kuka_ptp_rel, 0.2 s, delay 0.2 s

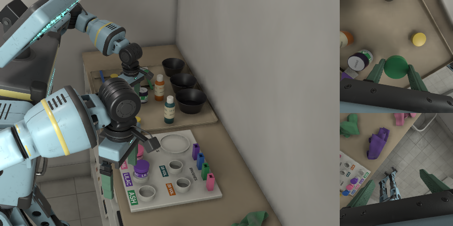R joints 9 120 26 102 -55 102 -132, 340 -439 441, 0 0 -100, -42 -91 0, 110. L joints 102 80 -109 116 81 -73 -4, 358 421 79, 1 1 -100, -66 -75 -1, 54. Torso joints 498. Base. Camera 369 -1248 1194, 7 81 -58, 100 -6 4

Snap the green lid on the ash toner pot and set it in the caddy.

R: PTP_REL {A1 0.20, A2 -0.16, A3 -0.07, A4 0.09, A5 -0.07, A6 0.10, A7 0.01}
L: PTP_REL {A1 0.13, A2 -1.01, A3 1.49, A4 -6.86, A5 2.32, A6 -1.02, A7 -1.33}
L: GRIP(44.2)
